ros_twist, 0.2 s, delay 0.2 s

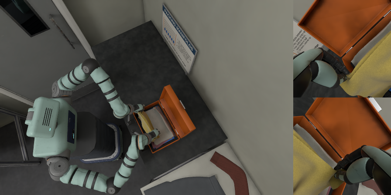R 611 -90 173, 3 1 -100, 91 42 4, 0, tips 12 37 104, 19 47 106, 4 45 106. L 536 74 168, 4 2 -100, -91 -42 -4, 0, tips 8 -40 101, 17 -44 104, 3 -53 104. Base. Camera 627 -246 1319, -3 33 -94, 99 -10 -7

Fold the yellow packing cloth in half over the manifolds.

right_twist: {linear: {x: 0.013, y: -0.011, z: 0.066}, angular: {x: 0.01, y: -0.04, z: -0.07}}
right_gripper: {position: 0.000}
right_thumb: {thumb_x: 0.000, thumb_y: 0.000, thumb_z: 0.000}
right_index: {index_x: 0.000, index_y: 0.000, index_z: 0.000}
right_middle: {middle_x: 0.000, middle_y: 0.000, middle_z: 0.000}
left_twist: {linear: {x: 0.020, y: -0.003, z: 0.074}, angular: {x: 0.02, y: -0.04, z: -0.04}}
left_gripper: {position: 0.000}
left_thumb: {thumb_x: 0.000, thumb_y: 0.000, thumb_z: 0.000}
left_index: {index_x: 0.000, index_y: 0.000, index_z: 0.000}
left_middle: {middle_x: 0.000, middle_y: 0.000, middle_z: 0.000}
cmd_vel: {linear: {x: 0.000, y: 0.000}, angular: {z: 0.00}}
